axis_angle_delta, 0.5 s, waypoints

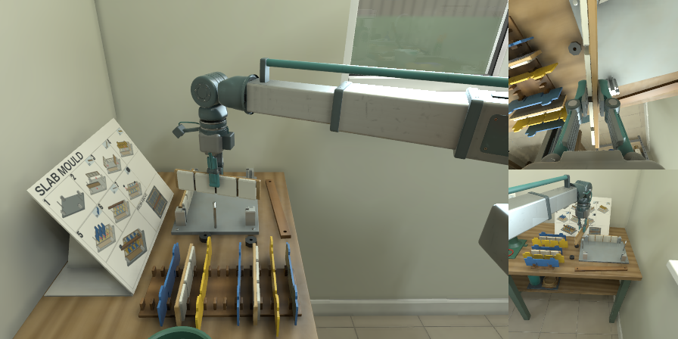R 400 726 168, -1 0 -100, 97 -24 -1, 12. Base. Camera -334 623 567, 89 1 -45, 1 -100 1

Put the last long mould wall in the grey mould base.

position: 10.9 -6.1 0.0; rotation: 0.00 0.00 -1.00 54.3; gripper: 0.0
base: 0.0 0.0 0.0
